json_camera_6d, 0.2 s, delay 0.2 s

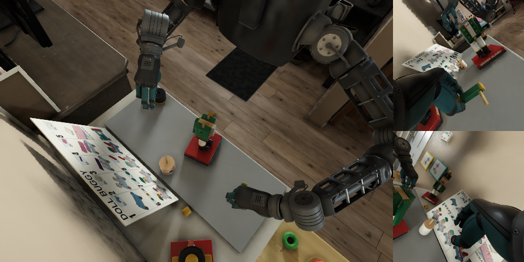R -142 -93 710, -13 73 67, -9 67 -74, 27, tips 15 26 124, 23 67 126, 6 68 125, -10 41 66. L 130 225 726, -28 45 85, 89 45 5, 13, tips 15 -30 124, 24 -57 127, 6 -59 125, -10 -43 55. Base. Camera 817, 2 -48 -88
{"right": {"position": [-0.142, -0.093, 0.710], "rotation": [0.987, 0.158, 0.022, -0.091, 0.667, -0.739], "gripper": 0.027, "thumb": [0.015, 0.026, 0.124], "index": [0.023, 0.067, 0.126], "middle": [0.006, 0.068, 0.125], "ring": [-0.010, 0.041, 0.066]}, "left": {"position": [0.130, 0.225, 0.726], "rotation": [0.358, -0.772, 0.524, 0.892, 0.449, 0.051], "gripper": 0.013, "thumb": [0.015, -0.030, 0.124], "index": [0.024, -0.057, 0.127], "middle": [0.006, -0.059, 0.125], "ring": [-0.010, -0.043, 0.055]}, "base": [0.000, 0.000, 0.000]}

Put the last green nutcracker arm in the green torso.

{"right": {"position": [-0.142, -0.093, 0.710], "rotation": [0.987, 0.158, 0.021, -0.091, 0.667, -0.739], "gripper": 0.026, "thumb": [0.015, 0.026, 0.124], "index": [0.023, 0.067, 0.126], "middle": [0.007, 0.069, 0.126], "ring": [-0.010, 0.041, 0.066]}, "left": {"position": [0.090, 0.218, 0.703], "rotation": [0.103, -0.887, 0.451, 0.933, 0.243, 0.264], "gripper": 0.000, "thumb": [0.018, -0.049, 0.119], "index": [0.022, -0.045, 0.122], "middle": [0.006, -0.052, 0.122], "ring": [-0.010, -0.043, 0.056]}, "base": [0.000, 0.000, 0.000]}
